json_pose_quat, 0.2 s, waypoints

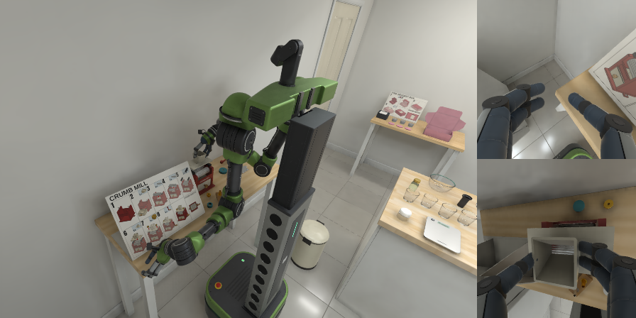R 454 55 222, 20 34 -92, 6 -94 -34, 54, tips 0 -34 144, 12 37 146, -12 37 147. L 171 592 46, 41 50 -77, 78 -63 0, 32, tips 0 25 145, 12 -24 146, -12 -24 147. Base. Camera -421 886 981, 49 -69 -53, -76 -64 11
{"right": {"position": [0.454, 0.055, 0.222], "rotation": [0.174, -0.979, -0.014, -0.103], "gripper": 0.054, "thumb": [0.000, -0.034, 0.144], "index": [0.012, 0.037, 0.146], "middle": [-0.012, 0.037, 0.147]}, "left": {"position": [0.171, 0.592, 0.046], "rotation": [0.146, -0.849, -0.403, -0.309], "gripper": 0.032, "thumb": [0.000, 0.025, 0.145], "index": [0.012, -0.024, 0.146], "middle": [-0.012, -0.024, 0.147]}, "base": [0.000, 0.000, 0.000]}

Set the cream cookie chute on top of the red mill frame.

{"right": {"position": [0.454, 0.056, 0.219], "rotation": [0.167, -0.981, -0.014, -0.102], "gripper": 0.039, "thumb": [0.000, -0.010, 0.138], "index": [0.012, 0.014, 0.141], "middle": [-0.012, 0.013, 0.142]}, "left": {"position": [0.170, 0.592, 0.046], "rotation": [0.147, -0.849, -0.403, -0.309], "index": [0.012, -0.025, 0.146]}}
